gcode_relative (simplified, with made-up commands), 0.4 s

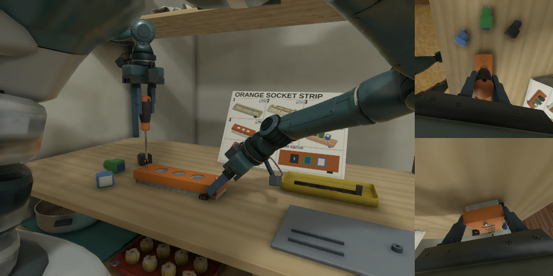R 467 -118 30, 14 66 -73, -98 20 0, 78. L 516 113 215, 0 2 -100, 91 -42 -1, 33. Base. Camera -140 -244 281, 95 25 -20, 25 -97 1

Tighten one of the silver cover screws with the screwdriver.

T1 G91 G1 X0.0 Y0.0 Z0.0 A0.0 B0.0 C0.0 S67.7
T2 G91 G1 X0.5 Y1.1 Z0.2 A0.0 B-0.1 C49.2 S0.0
